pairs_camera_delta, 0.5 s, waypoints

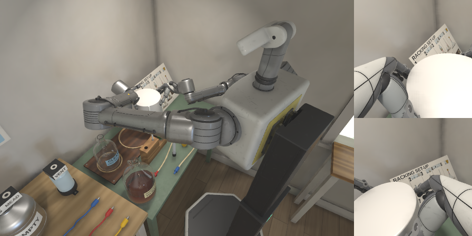R -117 -133 1343, -68 63 37, -22 -67 71, 104, tips 9 -11 132, 25 112 135, 6 113 135, -12 113 132. L -264 -101 1307, 28 60 75, 44 62 -65, 104, tips 9 10 132, 25 -110 135, 7 -112 135, -12 -113 131. Base. Camera 1107, 0 -73 -69

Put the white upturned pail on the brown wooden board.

R: position x=-79 y=+84 z=+12 rotation rx=-0.1 ry=-0.7 rz=-0.4 grip=-12 thumb thumb_x=+1 thumb_y=+5 thumb_z=+1 index index_x=+1 index_y=+3 index_z=-2 middle middle_x=+0 middle_y=+0 middle_z=+0 ring ring_x=+0 ring_y=+0 ring_z=+0 | L: position x=-73 y=+87 z=+11 rotation rx=+0.0 ry=-0.3 rz=-0.4 grip=-14 thumb thumb_x=+1 thumb_y=-4 thumb_z=+1 index index_x=+2 index_y=+12 index_z=+2 middle middle_x=+0 middle_y=+0 middle_z=+0 ring ring_x=+0 ring_y=+0 ring_z=+0 | base forward=+0 left=+0 turn_left=+0.0
